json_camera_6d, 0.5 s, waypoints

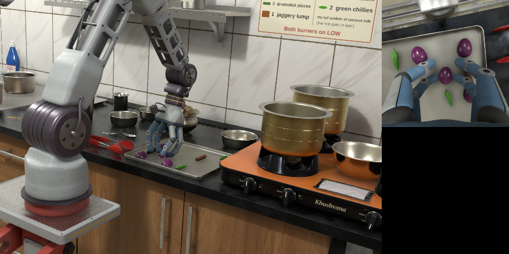R -94 74 1506, -25 97 5, -75 -23 63, 37, tips 18 -27 147, 18 26 147, -18 26 146, -18 -26 146. Camera 509, 6 -96 -27
{"arm": {"position": [-0.094, 0.074, 1.506], "rotation": [-0.616, -0.125, -0.778, -0.746, -0.225, 0.627], "gripper": 0.037, "thumb": [0.018, -0.027, 0.147], "index": [0.018, 0.026, 0.147], "middle": [-0.018, 0.026, 0.146], "ring": [-0.018, -0.026, 0.146]}}

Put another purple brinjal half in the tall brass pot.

{"arm": {"position": [-0.094, 0.080, 1.508], "rotation": [-0.617, -0.123, -0.777, -0.746, -0.225, 0.627], "gripper": 0.018, "thumb": [0.018, -0.016, 0.147], "index": [0.018, 0.017, 0.147], "middle": [-0.018, 0.018, 0.146], "ring": [-0.018, -0.018, 0.146]}}
